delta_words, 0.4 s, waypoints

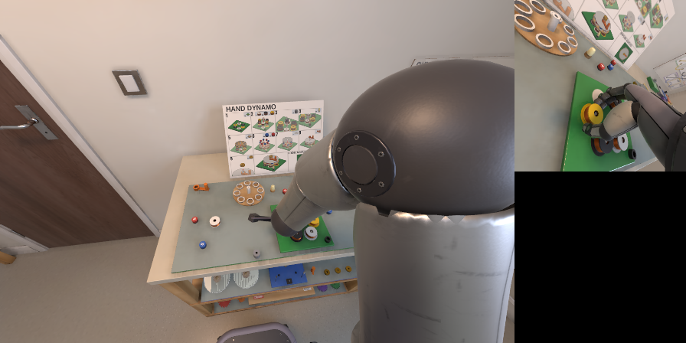R 94 509 290, 0 100 0, 42 0 91, 38, tips 13 14 104, 20 65 106, 5 65 105, -8 34 54. Base. Camera 544, 0 69 72, 100 0 0

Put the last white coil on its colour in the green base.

R left 24 up 19 away 10 ccw 4 open 4t500498500i500502500m500502500r500500501 B500500500
